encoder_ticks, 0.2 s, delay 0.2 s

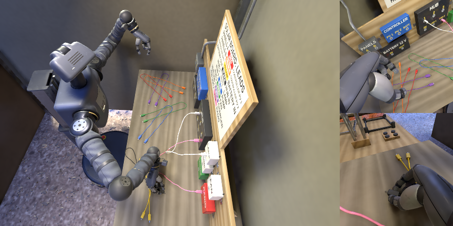R joints 94 62 -133 116 -129 104 33, 406 -477 14, 46 -47 -75, -71 -70 0, 3, tips 16 34 125, 16 61 126, 6 44 74, -10 40 66, -21 39 59. L joints 67 70 -14 121 -78 102 -140, 386 286 363, -7 -25 -97, -96 27 0, 24, tips 15 -20 125, 16 -74 126, 6 -44 74, -10 -41 66, -21 -39 60. Torso joints 634. Base. Camera 371 -689 1116, 12 55 -83, 99 -15 5
3122,2754,540,3370,580,3226,2426,3,16,34,125,16,61,126,6,44,74,-10,40,66,-21,39,59,2813,2843,1884,3424,1160,3206,453,24,15,-20,125,16,-74,126,6,-44,74,-10,-41,66,-21,-39,60,634,0,0,2048

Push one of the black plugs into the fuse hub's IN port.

3119,2753,539,3364,580,3217,2424,0,18,67,111,21,28,111,6,44,71,-10,40,63,-21,39,57,2819,2838,1880,3423,1158,3210,456,24,15,-19,125,16,-74,126,6,-44,74,-10,-41,65,-21,-39,60,634,0,0,2048
